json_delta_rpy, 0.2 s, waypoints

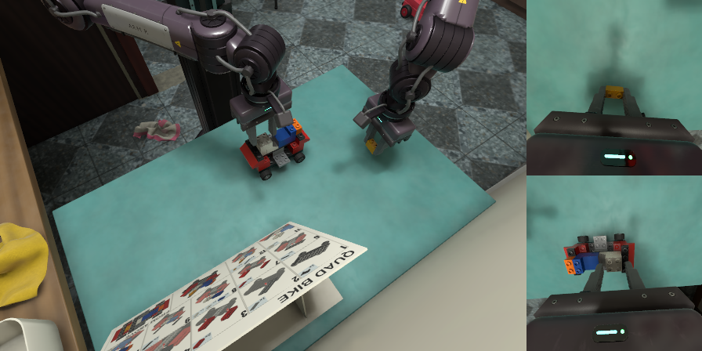R 322 -65 125, 0 0 -100, -2 -100 0, 39. L 448 177 45, 0 0 -100, -99 15 0, 31. Base. Camera 651 -261 644, -41 24 -88, 54 84 -2

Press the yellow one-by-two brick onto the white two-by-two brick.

{"right": {"position": {"x": 0.0, "y": 0.1, "z": 1.3}, "rotation": {"roll": 0.1, "pitch": 0.1, "yaw": 0.3}}, "left": {"position": {"x": 0.0, "y": -0.7, "z": 1.1}, "grip": 0.19}}
